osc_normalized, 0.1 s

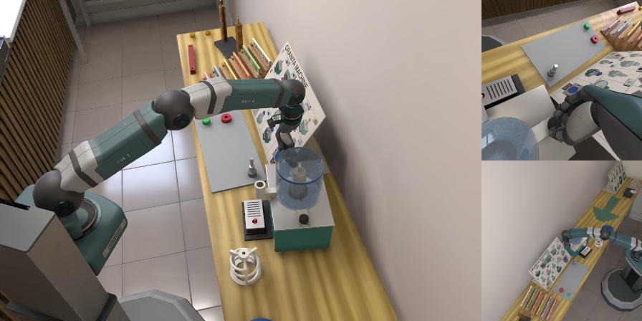R 514 -469 960, -43 -42 -80, 59 54 -60, 19, tips 15 30 125, 25 62 125, 7 65 126. Base. Camera -386 -654 1954, 63 25 -74, 31 -95 -6

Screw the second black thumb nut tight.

[-0.016, 0.006, 0.000, 0.000, 0.002, 0.335, 0.46, 0.000, 0.000, 0.000, 0.000, 0.000, 0.000, 0.000, -0.009, -0.004, 0.000, 0.000, 0.000]
